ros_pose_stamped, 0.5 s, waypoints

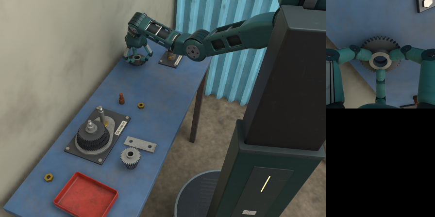R 405 497 29, 0 0 -100, -93 -36 0, 34, tips 0 -27 136, 22 13 136, -21 12 136. Base. Camera -676 301 897, 68 4 -74, 9 -100 3
pose: {position: {x: 0.4046, y: 0.4971, z: 0.0291}, orientation: {x: -0.825, y: 0.565, z: -0.001, w: 0.001}}
gripper: {position: 0.0342}
thumb: {thumb_x: 0.0000, thumb_y: -0.0265, thumb_z: 0.1360}
index: {index_x: 0.0223, index_y: 0.0129, index_z: 0.1357}
middle: {middle_x: -0.0207, middle_y: 0.0120, middle_z: 0.1356}
base: {forward: 0.0000, left: 0.0000, turn_left: 0.000}

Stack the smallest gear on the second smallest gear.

pose: {position: {x: 0.2923, y: 0.5166, z: 0.0891}, orientation: {x: -0.880, y: 0.475, z: -0.001, w: 0.000}}
gripper: {position: 0.0196}
thumb: {thumb_x: 0.0000, thumb_y: -0.0115, thumb_z: 0.1269}
index: {index_x: 0.0033, index_y: 0.0009, index_z: 0.1218}
middle: {middle_x: -0.0027, middle_y: 0.0010, middle_z: 0.1216}
base: {forward: 0.0003, left: 0.0000, turn_left: -0.001}
